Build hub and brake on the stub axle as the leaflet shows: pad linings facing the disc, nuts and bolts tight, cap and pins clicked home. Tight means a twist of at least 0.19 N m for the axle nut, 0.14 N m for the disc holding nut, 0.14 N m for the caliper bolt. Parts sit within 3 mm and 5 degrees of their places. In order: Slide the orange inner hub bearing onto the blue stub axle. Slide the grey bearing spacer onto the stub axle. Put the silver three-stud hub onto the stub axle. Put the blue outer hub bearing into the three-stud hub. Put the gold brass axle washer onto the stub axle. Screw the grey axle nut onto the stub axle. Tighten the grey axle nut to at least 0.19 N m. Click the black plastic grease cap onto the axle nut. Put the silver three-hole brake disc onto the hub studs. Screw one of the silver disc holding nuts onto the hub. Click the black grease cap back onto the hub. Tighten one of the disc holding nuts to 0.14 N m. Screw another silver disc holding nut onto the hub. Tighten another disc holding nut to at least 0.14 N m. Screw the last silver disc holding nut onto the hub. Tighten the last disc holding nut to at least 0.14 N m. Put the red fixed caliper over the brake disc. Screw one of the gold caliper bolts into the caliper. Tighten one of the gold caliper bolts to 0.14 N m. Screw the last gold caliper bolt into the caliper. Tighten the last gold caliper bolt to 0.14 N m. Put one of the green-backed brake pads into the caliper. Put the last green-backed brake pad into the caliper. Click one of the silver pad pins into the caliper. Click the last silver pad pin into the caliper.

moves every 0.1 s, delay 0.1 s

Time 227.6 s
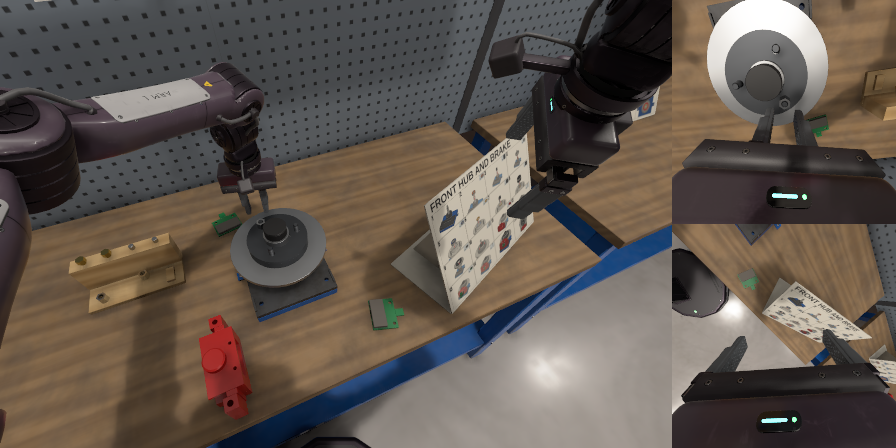C551 R558571328500596529520472594110e612509257 L455639372500600500401500483028e425547307 E500550

hold
hold
hold
L499499498501500500497
hold
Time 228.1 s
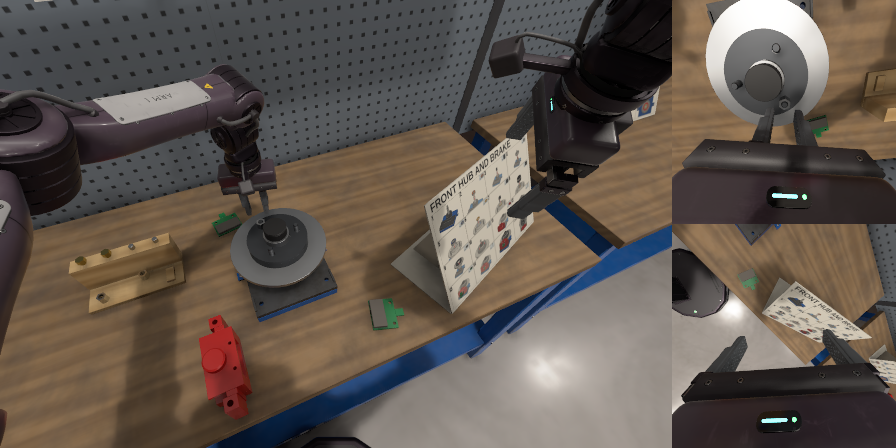C551 R558571328500596529520472594110e612509257 L454639372500600500401500483028e425547307 E500550

L499501498500500500500
L500509498
L499518497
L499521498
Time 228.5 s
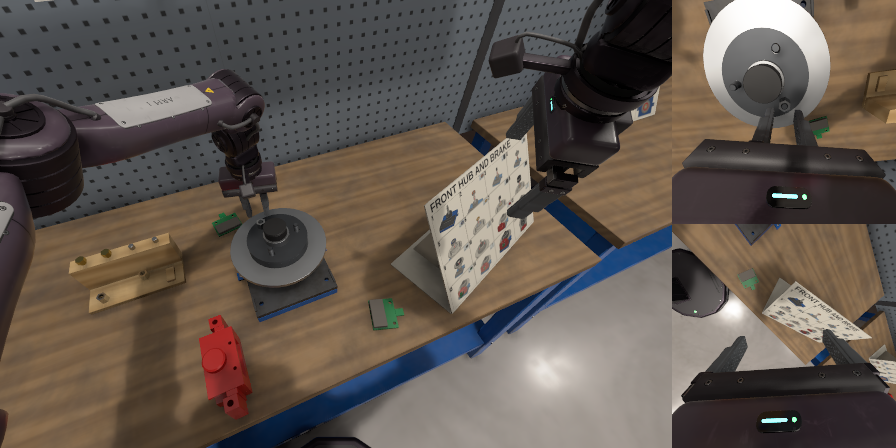C551 R558571328500596529520472594110e612509257 L454643372500600500401500483028e425549307 E500550

L499519498
L499512498
hold
hold
